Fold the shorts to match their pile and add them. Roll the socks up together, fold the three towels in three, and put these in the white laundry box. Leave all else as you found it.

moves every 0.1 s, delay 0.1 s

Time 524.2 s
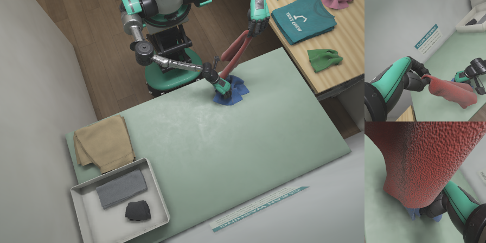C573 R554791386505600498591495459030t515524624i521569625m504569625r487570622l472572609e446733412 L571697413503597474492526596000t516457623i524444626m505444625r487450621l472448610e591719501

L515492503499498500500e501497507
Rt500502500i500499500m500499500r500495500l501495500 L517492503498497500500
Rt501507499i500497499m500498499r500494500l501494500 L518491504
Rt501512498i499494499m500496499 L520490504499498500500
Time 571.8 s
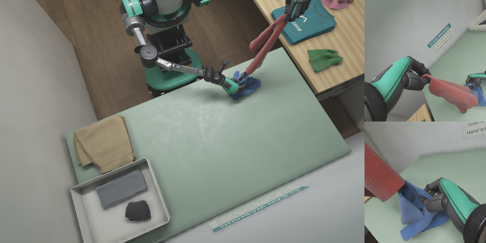C573 R580778392569561540553496415000t519547621i527558626m504554624r487551622l473553610e451742414 L602676415503596472490529595000t516455623i526443626m504443626r487450621l472448610e585706498

R497513498 L500489503
Rt500524487r500499500 L500489503
hold
hold
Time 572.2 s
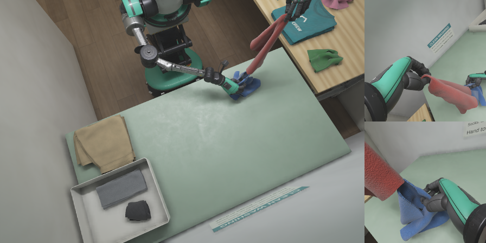C573 R580779392569561540553496415000t520548621i527558626m504554624r487551622l473553610e451743414 L602676415503596472490528595000t516455623i526443626m504443626r487450621l472448610e584705497

hold
hold
R496513498 L499489504
R496514498 L500488504
R496515498 L500487504
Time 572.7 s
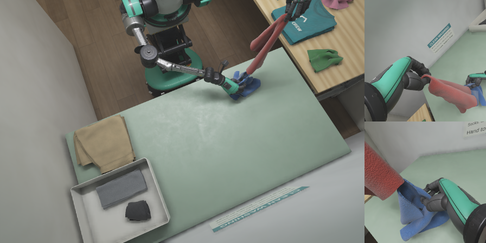C573 R579779392569561540553496415000t520549621i527559626m504554624r487551622l473553610e451743414 L602676415503596472490528595000t516455623i526443626m504443626r487450621l472448610e584705497

R496515498 L500487504
R496515498 Lm500511495
hold
Ri492478491 Ll500501500
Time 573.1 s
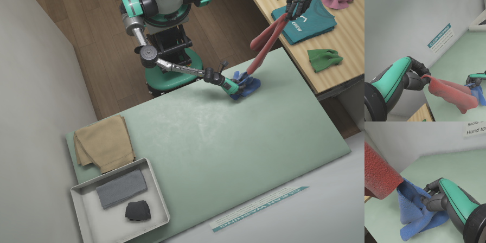C573 R579779392569560540553495415000t521549621i528560626m504554624r487551622l473553610e450743414 L603675416503596472490528595000t516455623i526443626m504444626r487450621l472448610e584704497

Lt503471484i494521491r500501500
hold
Ri499475490
Rm500494497 Li501525490
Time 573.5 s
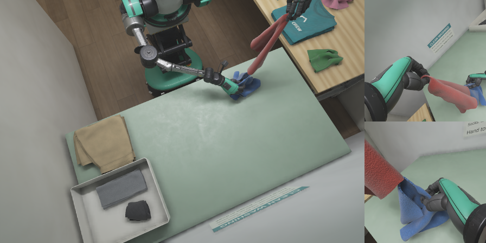C573 R579780392569561539553495415000t525551620i518562627m504553624r487551622l473553610e450743414 L603675416503596472490528595000t513455623i518440627m503445626r487451622l472449610e584704497

Rt490514492
Rl500499500 Lt506471484
Lm501511495l500501500
Lr500501500
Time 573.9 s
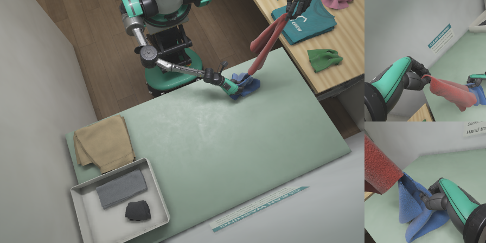C573 R579780391569561539553495415000t530557617i516559626m504548621r487551622l473553610e450743414 L603674416503596472490529595000t517456623i525442627m504445626r487451621l472449610e583704497

Lm501510495
hold
hold
hold
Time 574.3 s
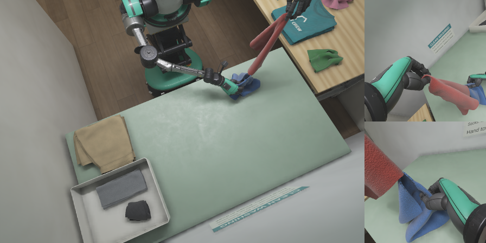C573 R579780391569561539553495415000t530557617i516559626m504548621r487551622l473552610e450743414 L603674416503596471490529595000t517456623i525442627m504446626r487452621l472450610e583704497

hold
hold
hold
hold
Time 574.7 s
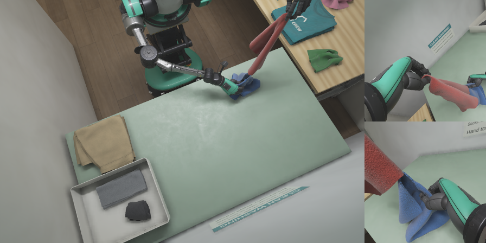C573 R579780391569561539553495415000t530557617i516559626m504548621r487551622l473552610e450743414 L603674416503596471490529595000t517456623i525442627m504446626r487452621l472450610e583704497

hold
hold
hold
hold
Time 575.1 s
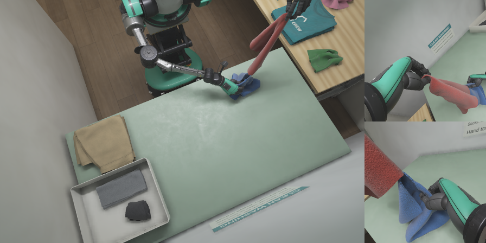C573 R579780391569561539553495415000t530557617i516559626m504548621r487551622l473552610e450743414 L603674416503596471490529595000t517456623i525442627m504446626r487452621l472450610e583704497

hold
hold
hold
hold
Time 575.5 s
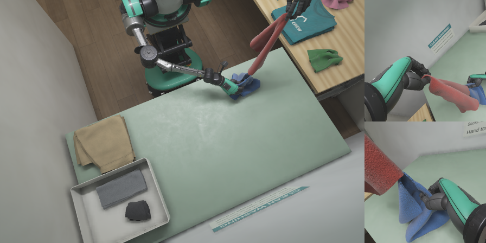C573 R579780391569561539553495415000t530557617i516559626m504548621r487551622l473552610e450743414 L603674416503596471490529595000t517456623i525442627m504446626r487452621l472450610e583704497

hold
hold
hold
hold
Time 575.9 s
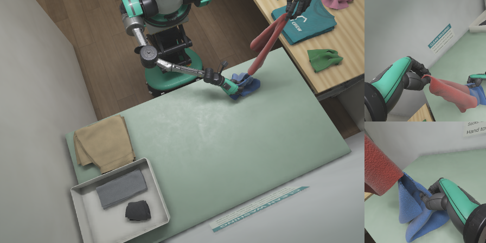C573 R579780391569561539553495415000t530557617i516559626m504548621r487551622l473552610e450743414 L603674416503596471490529595000t517456623i525442627m504446626r487452621l472450610e583704497

hold
hold
hold
hold
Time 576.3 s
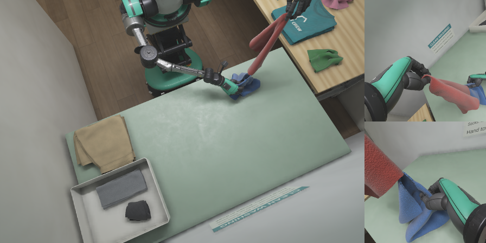C573 R579780391569561539553495415000t530557617i516559626m504548621r487551622l473552610e450743414 L603674416503596471490529595000t517456623i525442627m504446626r487452621l472450610e583704497

hold
hold
hold
hold
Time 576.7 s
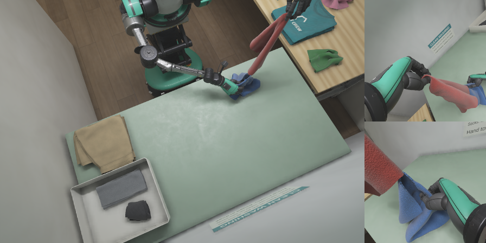C573 R579780391569561539553495415000t530557617i516559626m504548621r487551622l473552610e450743414 L603674416503596471490529595000t517456623i525442627m504446626r487452621l472450610e583704497

hold
hold
hold
hold
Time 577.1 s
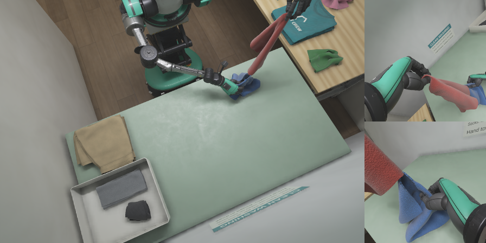C573 R579780391569561539553495415000t530557617i516559626m504548621r487551622l473552610e450743414 L603674416503596471490529595000t517456623i525442627m504446626r487452621l472450610e583704497

hold
hold
hold
hold
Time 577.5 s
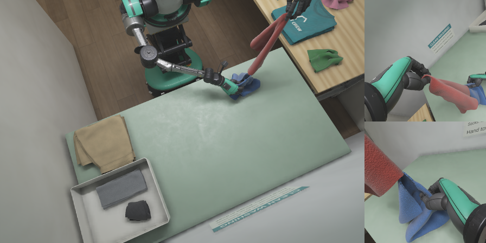C573 R579780391569561539553495415000t530557617i516559626m504548621r487551622l473552610e450743414 L603674416503596471490529595000t517456623i525442627m504446626r487452621l472450610e583704497

hold
hold
hold
hold
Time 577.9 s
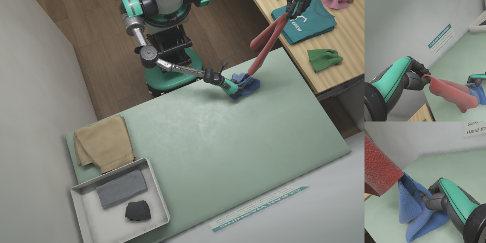C573 R579780391569561539553495415000t530557617i516559626m504548621r487551622l473552610e450743414 L603674416503596471490529595000t517456623i525442627m504446626r487452621l472450610e583704497

hold
hold
hold
hold
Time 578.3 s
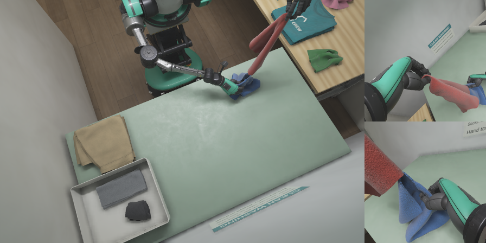C573 R579780391569561539553495415000t530557617i516559626m504548621r487551622l473552610e450743414 L603674416503596471490529595000t517456623i525442627m504446626r487452621l472450610e583704497

hold
hold
hold
hold
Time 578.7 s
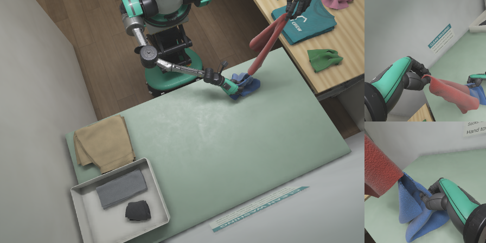C573 R579780391569561539553495415000t530557617i516559626m504548621r487551622l473552610e450743414 L603674416503596471490529595000t517456623i525442627m504446626r487452621l472450610e583704497

hold
hold
hold
hold
